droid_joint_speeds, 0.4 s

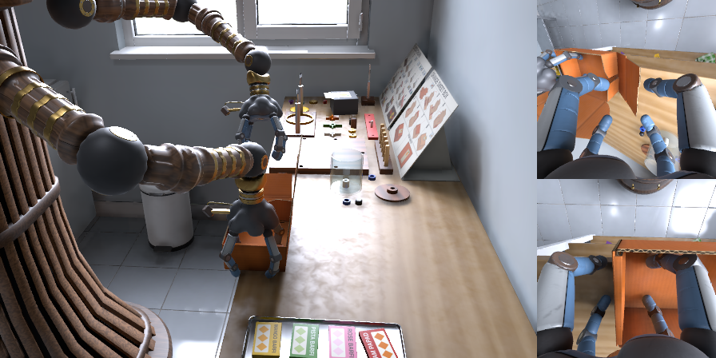R joints 35 74 -114 98 69 -71 24, 618 -106 22, 0 -2 -100, 69 73 -1, 97, tips 0 -59 179, 58 0 179, 1 58 179, -59 0 179. L joints 68 84 -111 113 95 -49 -6, 602 241 160, 9 -48 -87, -71 58 -40, 89, tips 0 54 179, 54 0 179, 0 -55 179, -54 0 179. Torso joints 383. Base. Camera 798 -1160 799, -12 88 -45, 99 11 -3

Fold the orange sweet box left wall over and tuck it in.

[0.00, 0.00, 0.00, 0.01, 0.00, 0.00, 0.00, 0.50, 0.000, 0.000, 0.000, 0.000, 0.000, 0.000, -0.002, 0.000, 0.002, 0.000, 0.000, 0.000, 0.04, -0.26, -0.08, -0.53, 0.38, -0.21, -0.76, 0.54, 0.000, 0.000, 0.000, 0.000, 0.000, 0.000, 0.000, 0.000, 0.000, 0.000, 0.000, 0.000, -0.003, 0.000, 0.000, 0.000]
